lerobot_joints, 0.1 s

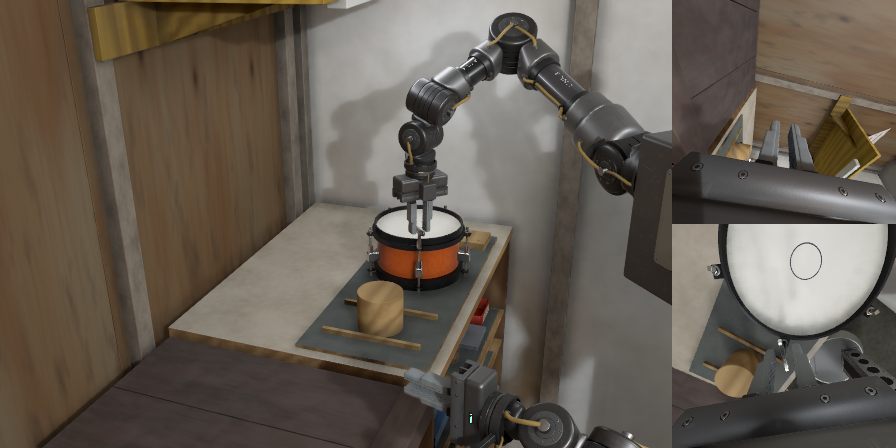R joints -6 119 -10 116 -62 19 28, 342 -571 176, 0 0 -100, -100 -2 0, 23. L joints 45 24 -53 100 -17 -9 142, 618 -35 190, 51 -86 -2, 1 -1 100, 14. Torso joints 690. Camera 1016 764 821, -31 -87 -39, -94 35 -3
{"right_j1.pos": -6.0, "right_j2.pos": 118.8, "right_j3.pos": -10.1, "right_j4.pos": 115.7, "right_j5.pos": -62.3, "right_j6.pos": 18.6, "right_j7.pos": 27.9, "right_grip.pos": 21, "left_j1.pos": 45.0, "left_j2.pos": 23.7, "left_j3.pos": -53.2, "left_j4.pos": 99.7, "left_j5.pos": -16.7, "left_j6.pos": -8.7, "left_j7.pos": 142.5, "left_grip.pos": 12, "t1.pos": 690.2}

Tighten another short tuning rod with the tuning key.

{"right_j1.pos": -6.0, "right_j2.pos": 118.7, "right_j3.pos": -10.1, "right_j4.pos": 116.1, "right_j5.pos": -62.1, "right_j6.pos": 18.3, "right_j7.pos": 28.3, "right_grip.pos": 0, "left_j1.pos": 44.8, "left_j2.pos": 23.7, "left_j3.pos": -53.3, "left_j4.pos": 99.7, "left_j5.pos": -16.6, "left_j6.pos": -8.7, "left_j7.pos": 142.3, "left_grip.pos": 12, "t1.pos": 691.2}
